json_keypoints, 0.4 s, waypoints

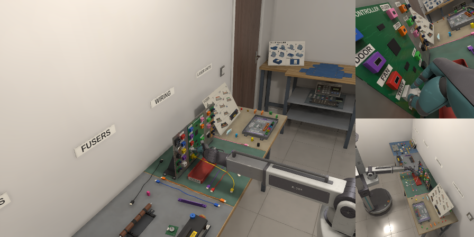R 836 -329 971, 89 -18 -42, -26 -96 -14, 0, tips 13 37 121, 16 61 122, 7 32 70, -8 29 63, -17 31 56. Base. Camera 373 1015 1964, 34 -81 -47, -93 -35 -6
{"arm": {"points": [728.6, -307.9, 1021.0, 838.1, -319.9, 972.2, 832.9, -339.0, 969.5], "thumb": [12.6, 36.7, 120.8], "index": [16.0, 61.4, 122.1], "middle": [7.1, 32.5, 70.0], "ring": [-7.7, 28.6, 63.5], "little": [-17.3, 31.1, 56.4]}, "base": [0.0, 0.0, 0.000]}

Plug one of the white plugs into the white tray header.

{"arm": {"points": [731.9, -306.7, 1019.9, 841.5, -319.4, 971.6, 836.2, -338.5, 968.9], "thumb": [16.6, 51.7, 115.3], "index": [19.0, 43.0, 116.6], "middle": [7.1, 32.5, 69.8], "ring": [-8.0, 28.6, 62.5], "little": [-16.8, 30.7, 57.8]}, "base": [0.1, 0.0, 0.000]}
